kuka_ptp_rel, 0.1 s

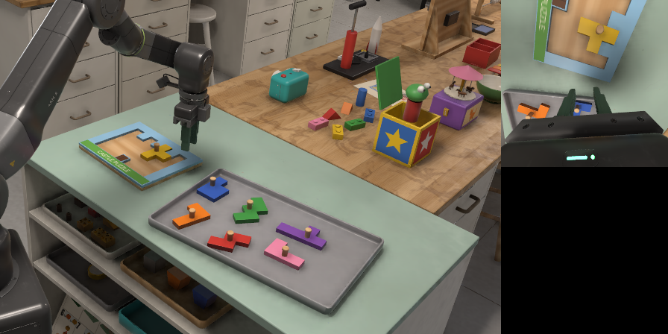R joints -33 60 56 1 64 84, 642 302 103, 0 1 -100, 78 63 0, 33. Torso joints 476. Base. Camera -29 -978 919, 48 71 -52, 86 -50 11

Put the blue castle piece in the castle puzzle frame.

PTP_REL {A1 1.66, A2 -0.04, A3 0.62, A4 -0.52, A5 -0.57, A6 -0.82}
